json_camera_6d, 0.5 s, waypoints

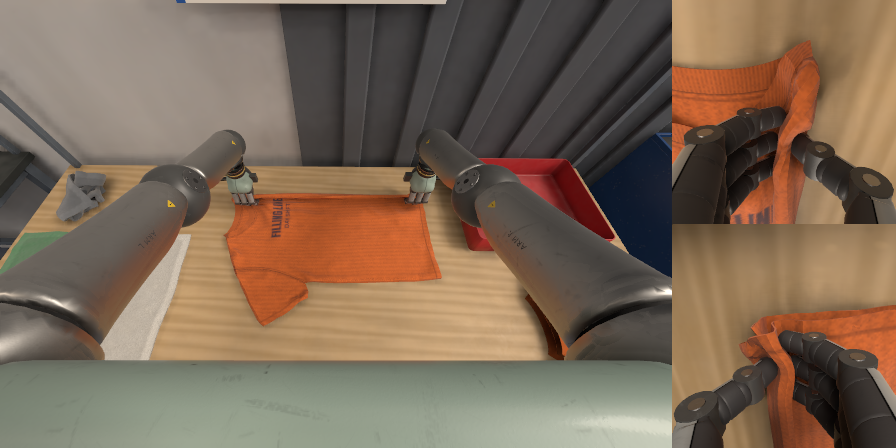R 267 -93 947, -1 45 89, 0 89 -45, 5, tips 0 -14 144, 23 5 146, 0 9 147, -23 6 146. L -297 -91 947, 0 45 89, 0 -89 45, 7, tips 0 14 144, 23 -8 145, 0 -11 147, -23 -8 146. Base. Head 0 57. Camera 1581, 0 -54 -84
{"right": {"position": [0.267, -0.093, 0.947], "rotation": [1.000, 0.002, 0.012, 0.003, 0.895, -0.447], "gripper": 0.005, "thumb": [0.000, -0.014, 0.144], "index": [0.023, 0.005, 0.146], "middle": [0.000, 0.009, 0.147], "ring": [-0.023, 0.006, 0.146]}, "left": {"position": [-0.297, -0.091, 0.947], "rotation": [-1.000, 0.001, 0.003, 0.000, -0.893, 0.450], "gripper": 0.007, "thumb": [0.000, 0.014, 0.144], "index": [0.023, -0.008, 0.145], "middle": [0.000, -0.011, 0.147], "ring": [-0.023, -0.008, 0.146]}, "base": [0.000, 0.000, 0.000], "head": [0.000, 1.000]}

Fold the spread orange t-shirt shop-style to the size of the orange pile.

{"right": {"position": [0.267, -0.095, 0.945], "rotation": [1.000, 0.003, 0.007, 0.000, 0.893, -0.449], "gripper": 0.047, "thumb": [0.000, -0.034, 0.145], "index": [0.023, 0.032, 0.147], "middle": [0.000, 0.031, 0.147], "ring": [-0.023, 0.032, 0.147]}, "left": {"position": [-0.296, -0.092, 0.944], "rotation": [-1.000, 0.002, 0.003, 0.000, -0.893, 0.449], "gripper": 0.048, "thumb": [0.000, 0.034, 0.145], "index": [0.023, -0.031, 0.147], "middle": [0.000, -0.033, 0.146], "ring": [-0.023, -0.032, 0.147]}, "base": [-0.001, 0.000, 0.000], "head": [-0.007, 0.999]}
